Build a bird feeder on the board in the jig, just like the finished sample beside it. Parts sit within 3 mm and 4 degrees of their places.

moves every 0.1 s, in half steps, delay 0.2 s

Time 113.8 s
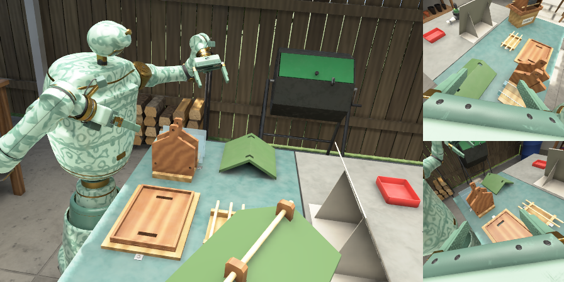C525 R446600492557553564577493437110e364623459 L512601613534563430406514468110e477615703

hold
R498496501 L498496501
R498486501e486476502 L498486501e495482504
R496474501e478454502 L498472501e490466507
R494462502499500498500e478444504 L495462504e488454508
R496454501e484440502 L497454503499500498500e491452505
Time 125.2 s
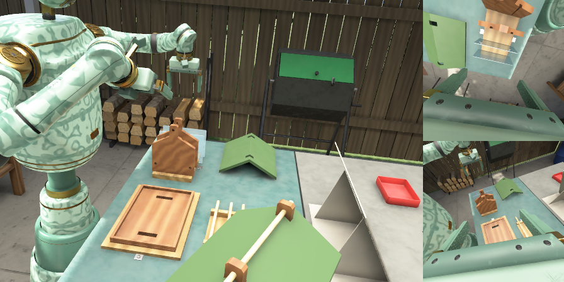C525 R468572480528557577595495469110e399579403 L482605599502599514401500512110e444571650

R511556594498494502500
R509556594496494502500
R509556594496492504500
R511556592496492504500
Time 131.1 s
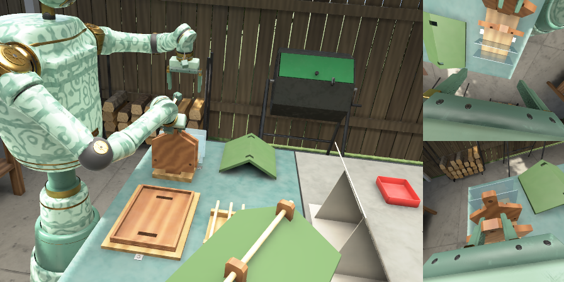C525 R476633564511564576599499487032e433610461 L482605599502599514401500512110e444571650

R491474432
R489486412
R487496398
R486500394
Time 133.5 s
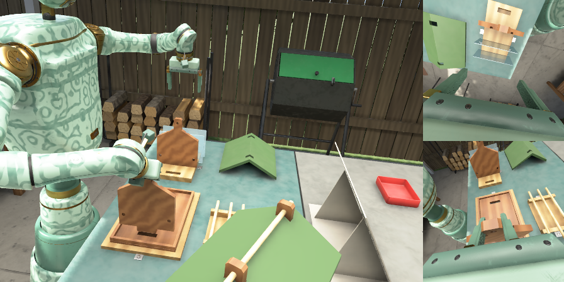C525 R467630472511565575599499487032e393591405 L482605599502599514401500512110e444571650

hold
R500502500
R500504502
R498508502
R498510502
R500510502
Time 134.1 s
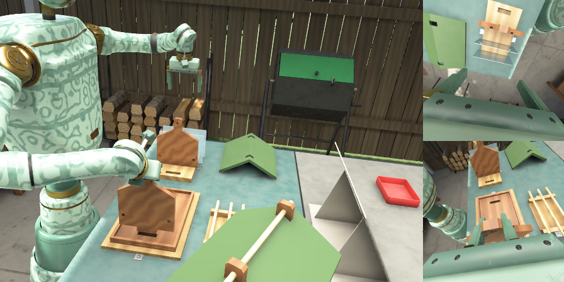C525 R467631472511565575599499487032e393591405 L482605599502599514401500512110e444571650

R500508500
R498508500
R498506500
R498504500
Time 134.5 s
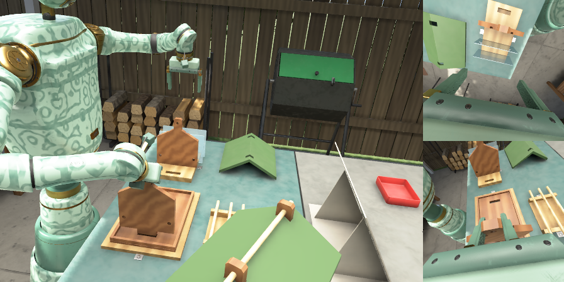C525 R467633472511565575599499487032e393592406 L482605599502599514401500512110e444571650

R500506500
R500508502
R500508502
R498508500
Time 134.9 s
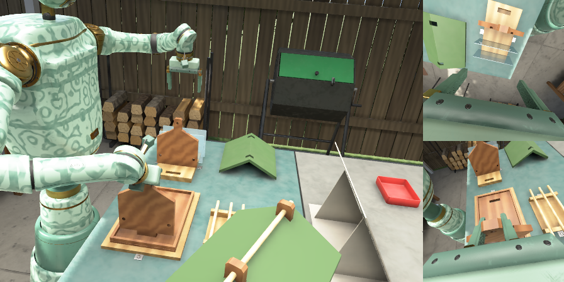C525 R467635472511565575599499487032e393592406 L482605599502599514401500512110e444571650

R498510500
R500510500
R500508500
R498506500
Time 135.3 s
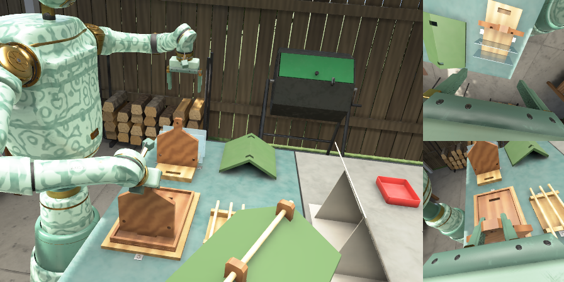C525 R467637472511565575599499487032e393593406 L482605599502599514401500512110e444571650

hold
R498502500
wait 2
R500498500
hold
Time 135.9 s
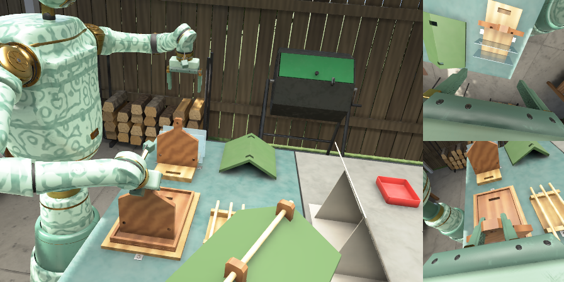C525 R467639472510565575599499487032e393594407 L482605599502599514401500512110e444571650

hold
hold
R498500500500500500528
hold
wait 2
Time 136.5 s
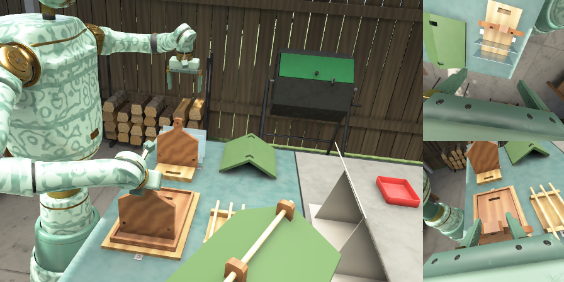C525 R467639472510565575599499487060e393594407 L482605599502599514401500512110e444571650

hold
hold
hold
hold
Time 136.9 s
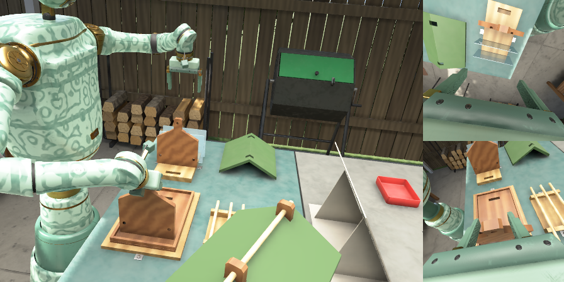C525 R467639472510565575599499487060e393594407 L482605599502599514401500512110e444571650

hold
R498494494 L498502496500500500460
R496490486 L498506488500500500460
R494480474500502500500 L496514476500500500471
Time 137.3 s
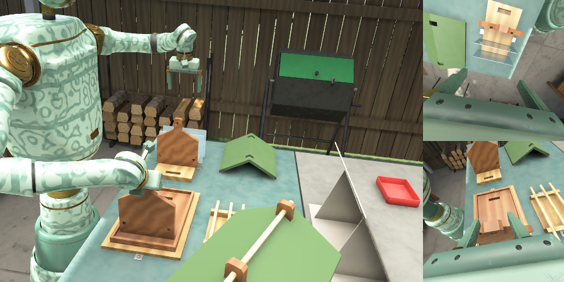C525 R467639472510565575599499487060e393594407 L482605598502599514401500512105e444571650

R491470464502504500500 L494520468
R481470454506514504500 L493522462
R471476450510528508500 L493524458
R459488449516544512500 L493524456
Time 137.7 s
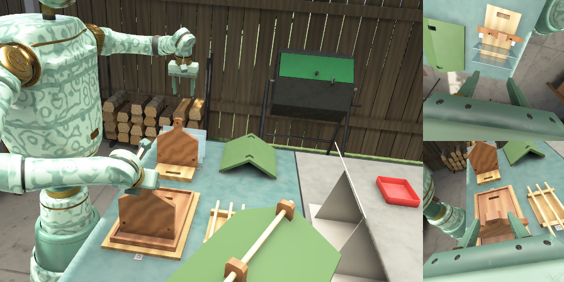C525 R465634465513564575599500484060e390590404 L481609593502599514401500512061e446573647

R449496451522556514500 L493524458
R449500457522556514500 L493522462
R455502461518552514500 L494518466498498500500
R459504461518550514500e478396498 L494518470e508508488
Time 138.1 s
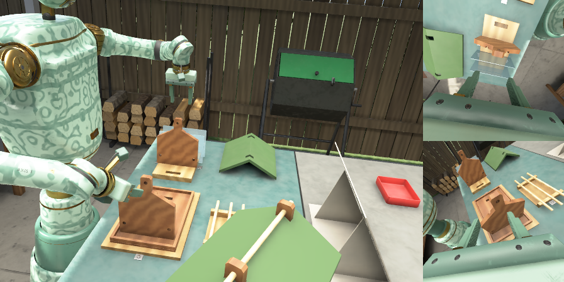C525 R456631454534557575587513452060e374576398 L480615583502599514401500512061e451576641

R455504455520554514500e470422506 L496518472e510518476
R451504447520560514500 L494516470
R443506443522564516500 L494512476
R439508441524566518500 L496508486
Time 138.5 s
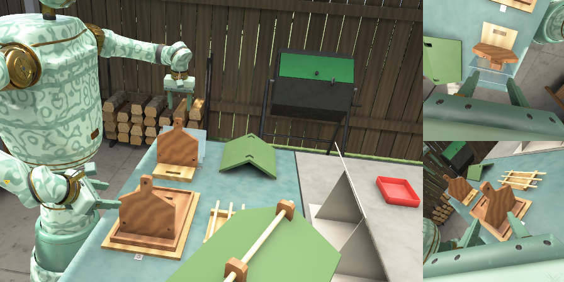C525 R446633445556552565559530425060e367554397 L479619577501599514401500511061e453579636

R441508445522564516500 L498504494
R447508451520558514500
R461506463516542510500
R474504478510526506500
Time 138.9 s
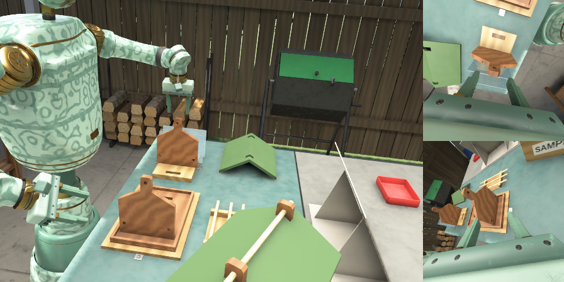C525 R433634432575552541514548414060e354545401 L479620574502599514401500512061e455582633

R488502488504514504500
L500500500
hold
hold
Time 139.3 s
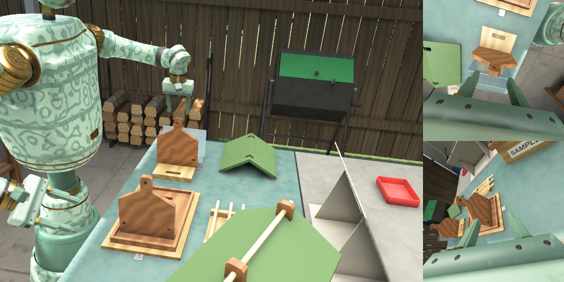C525 R428635428579553530496554416060e349543403 L479620574502599514401500512061e455582633

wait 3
R500500502
hold
hold
R500500500500500500460 L500506502
R500500500500500500460 L500516504
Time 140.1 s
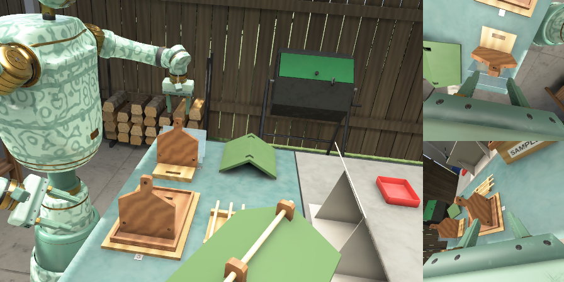C525 R428635428579553531496554416060e349544403 L479620574502599514401500512061e455582633

R500498502500500500460 L498530508
R500498502500500500476 L498540510
L498546510502502500500
L500544508
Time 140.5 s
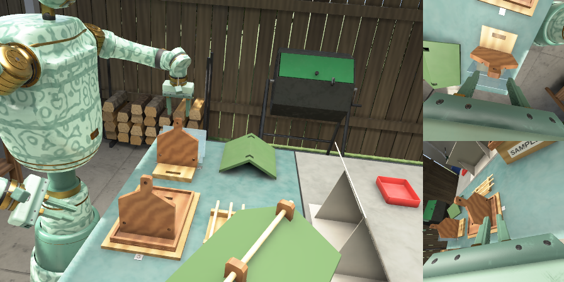C525 R429635428579553531496554416015e349544403 L479624574502599514401500512061e453585633

L500540504500500500500
L500534504
L500524504
L500514504
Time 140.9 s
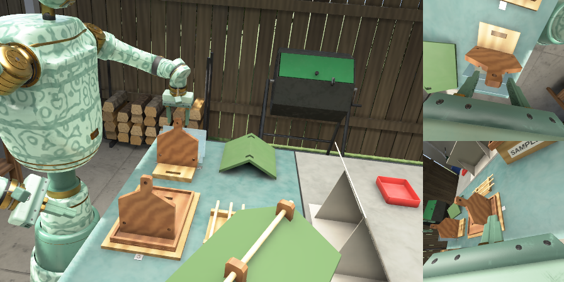C525 R429635428579553531496554416000e349544403 L478634576501599515401499512061e450592634

L500506502
hold
hold
L498500500500500500460
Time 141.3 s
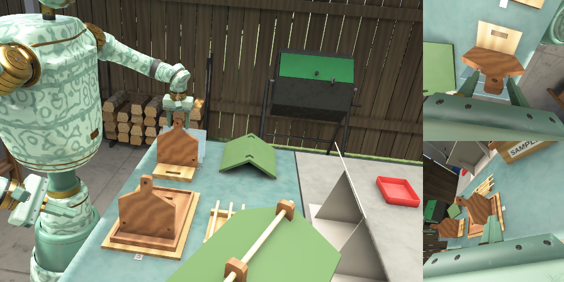C525 R429635428579553531496554416000e349544403 L478638577501599514401500512061e448596634

L500500500500500500460
L500498500500500500460
L500498500500500500490
L500498500500500500490
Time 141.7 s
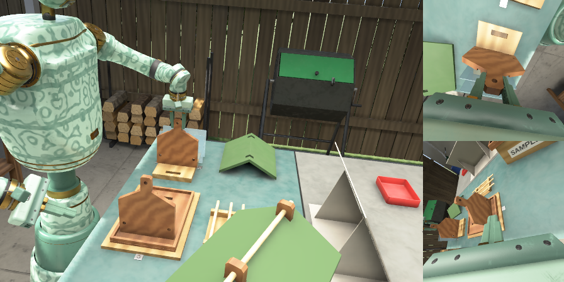C525 R429635428579553531496554416000e349544403 L478638577501599514401500512032e448596634

L498498500500500500490
hold
hold
hold
hold
